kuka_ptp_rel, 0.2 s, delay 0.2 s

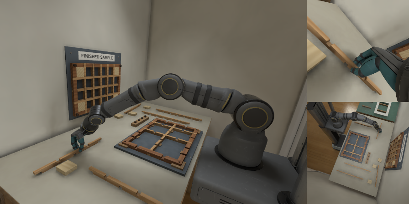R joints -8 72 12 52 -44 24 45, 687 135 818, 0 0 -100, 100 -2 0, 8, tips 13 27 104, 20 48 105, 5 47 105. Torso joints 582. Base. Camera 154 546 1236, 39 -88 -27, -90 -43 9

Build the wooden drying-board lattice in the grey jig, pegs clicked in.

PTP_REL {A1 2.43, A2 -4.71, A3 2.59, A4 3.99, A5 0.73, A6 0.56, A7 -4.11}
GRIP(0.0)
